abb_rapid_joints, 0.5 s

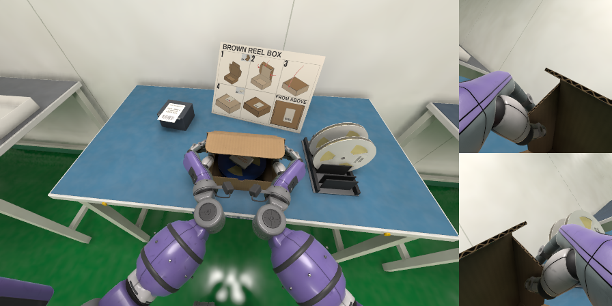R joints 20 16 -41 106 -78 -64 151, 500 -109 135, 95 23 -23, 30 -89 35, 0, tips 16 39 124, 22 56 127, 4 51 124, -12 52 120. L joints 17 12 -36 106 -80 -58 150, 500 112 134, 95 -23 -23, -30 -89 -34, 0, tips 17 -40 124, 22 -56 127, 4 -51 124, -12 -52 121. Torso joints 472. Base. Camera 140 8 555, 62 7 -78, 11 -99 0
T_ROB_R: MoveAbsJ [20.2,16.1,-41.0,105.8,-77.9,-63.6,151.0], vmax, fine, tool0;
T_ROB_R: g_MoveTo 0.0;
T_ROB_R: Set_thumb [16.2,39.0,124.1];
T_ROB_R: Set_index [22.3,56.5,126.6];
T_ROB_R: Set_middle [3.9,51.4,123.9];
T_ROB_R: Set_ring [-12.3,52.0,120.4];
T_ROB_L: MoveAbsJ [16.7,12.3,-35.6,106.1,-80.5,-58.3,150.2], vmax, fine, tool0;
T_ROB_L: g_MoveTo 0.0;
T_ROB_L: Set_thumb [16.5,-39.6,124.3];
T_ROB_L: Set_index [22.0,-56.2,127.0];
T_ROB_L: Set_middle [4.4,-51.0,124.2];
T_ROB_L: Set_ring [-12.5,-52.0,121.1];
Set_torso [472.2];
Set_base [0.0,0.0,0.0];

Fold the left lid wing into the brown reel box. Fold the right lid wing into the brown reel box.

T_ROB_R: MoveAbsJ [20.0,15.9,-42.0,102.5,-81.9,-64.4,154.8], vmax, fine, tool0;
T_ROB_R: g_MoveTo 0.1;
T_ROB_R: Set_thumb [13.8,46.7,121.5];
T_ROB_R: Set_index [20.3,41.5,121.4];
T_ROB_R: Set_middle [3.9,51.2,123.7];
T_ROB_R: Set_ring [-12.3,52.1,120.3];
T_ROB_L: MoveAbsJ [17.3,13.7,-38.2,103.2,-83.7,-61.0,154.2], vmax, fine, tool0;
T_ROB_L: Set_thumb [15.5,-49.2,120.9];
T_ROB_L: Set_index [20.1,-43.0,122.3];
T_ROB_L: Set_middle [4.5,-49.3,123.3];
T_ROB_L: Set_ring [-12.5,-51.0,121.1];
Set_base [0.1,0.2,0.0];
